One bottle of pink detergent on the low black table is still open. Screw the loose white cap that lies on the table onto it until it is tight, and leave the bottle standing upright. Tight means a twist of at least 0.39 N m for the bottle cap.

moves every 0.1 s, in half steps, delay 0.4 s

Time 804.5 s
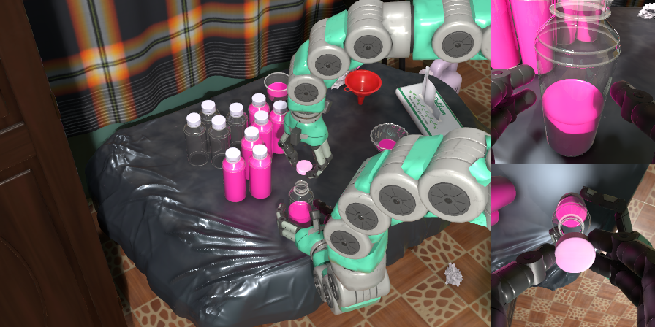C547 R521757485500600500582500443024t500479645i512520646m488520646e580667478 L520793484474524594596500526063t500540645i512461647m488461647e537713413

Lt500501500i500505500m500501500
Lt500496499i500503499m500503499
Lt500485497i500510498m500511498
Lt500474493i500516496m500518496
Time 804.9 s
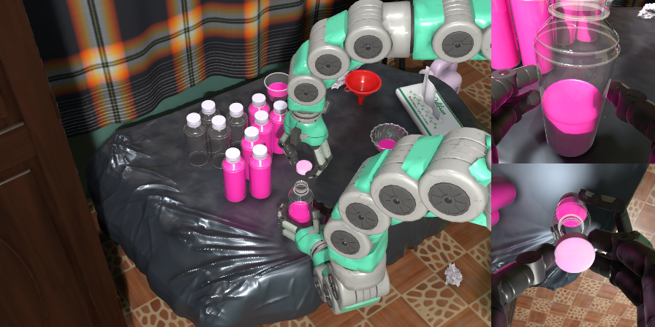C547 R521757485500600500582500443024t500479645i512520646m488520646e580667478 L521793484475524594596500526052t500535645i512466647m488466647e537713413

Lt500472491i500519495m500520495
Lt500473491i500521495m500521495
hold
Lm500522495
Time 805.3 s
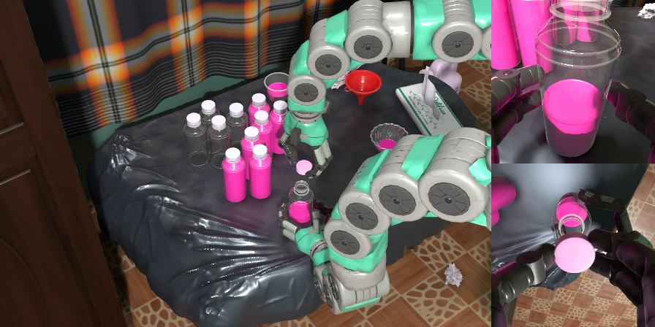C547 R521757485500600500582500443024t500479645i512520646m488520646e580667478 L520793484475524594596500526049t500534645i512469646m488468646e537713413

hold
R500502500
R498508501
R497514499
